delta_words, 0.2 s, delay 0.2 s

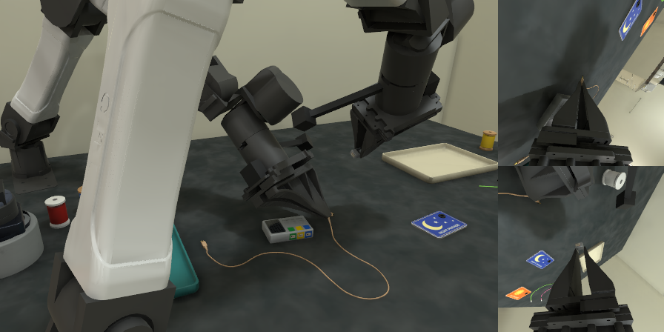R 172 198 543, 16 79 60, -40 -50 77, 11. L 115 286 509, 54 70 -47, 54 -72 -44, 3. Camera 310, 0 38 92, 100 0 0

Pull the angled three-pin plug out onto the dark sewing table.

R right 0 tipaway 0 close 3 L down 9 away 1 tipleft 1 close 3
